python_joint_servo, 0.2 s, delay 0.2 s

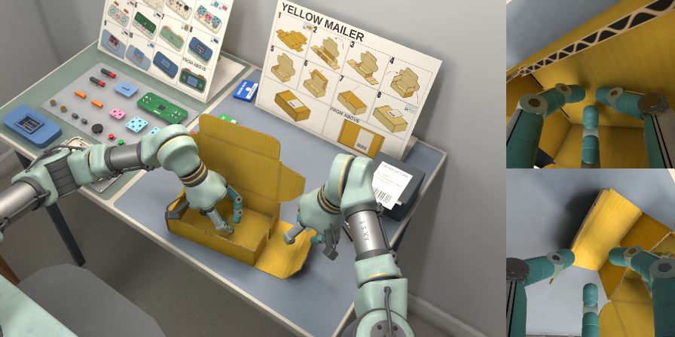R joints 84 37 -76 81 -117 107 90, 563 -175 82, -4 30 -95, -16 94 31, 42, tips 0 -28 146, 26 15 147, -26 15 146. L joints 60 21 -57 97 -142 103 132, 524 -8 22, 10 -46 -88, -16 87 -47, 15, tips 0 15 145, 13 -7 147, -14 -8 147. Torso joints 292. Base. Camera 24 -425 1015, 52 36 -78, 57 -82 0
right.servo_j([1.461, 0.640, -1.331, 1.416, -2.035, 1.873, 1.575])
right.gripper.move(0.042)
right.move_thumb(0.000, -0.028, 0.146)
right.move_index(0.026, 0.015, 0.147)
right.move_middle(-0.026, 0.015, 0.146)
left.servo_j([1.055, 0.360, -0.990, 1.689, -2.476, 1.794, 2.305])
left.gripper.move(0.015)
left.move_thumb(0.000, 0.015, 0.145)
left.move_index(0.013, -0.007, 0.147)
left.move_middle(-0.014, -0.008, 0.147)
torso.move(0.292)
base.move(0.000, 0.000, 0.000)

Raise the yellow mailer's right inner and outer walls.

right.servo_j([1.450, 0.633, -1.324, 1.408, -2.021, 1.868, 1.572])
right.gripper.move(0.039)
right.move_thumb(0.000, -0.024, 0.145)
right.move_middle(-0.027, 0.015, 0.146)
left.servo_j([1.041, 0.358, -0.996, 1.678, -2.478, 1.788, 2.301])
left.gripper.move(0.030)
left.move_thumb(0.000, 0.037, 0.152)
left.move_index(0.014, -0.008, 0.147)
